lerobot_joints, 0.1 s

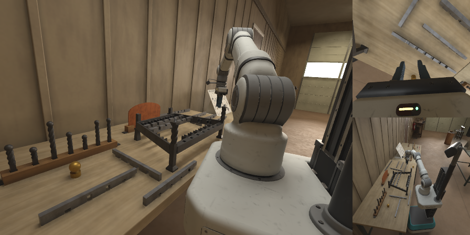R joints 75 56 57 0 68 -97, 240 -682 142, -1 1 -100, 38 -93 -1, 34. Torso joints 511. Base. Camera 98 434 329, 35 -90 -26, -92 -38 7
{"j1.pos": 75.1, "j2.pos": 55.8, "j3.pos": 57.1, "j4.pos": -0.4, "j5.pos": 67.8, "j6.pos": -97.0, "grip.pos": 31, "t1.pos": 511.0, "forward.pos": 0.0, "left.pos": 0.0, "turn_left.pos": 0.0}

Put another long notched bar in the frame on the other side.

{"j1.pos": 74.9, "j2.pos": 65.0, "j3.pos": 42.4, "j4.pos": -0.1, "j5.pos": 72.8, "j6.pos": -93.4, "grip.pos": 31, "t1.pos": 511.0, "forward.pos": 0.0, "left.pos": 0.0, "turn_left.pos": 0.0}
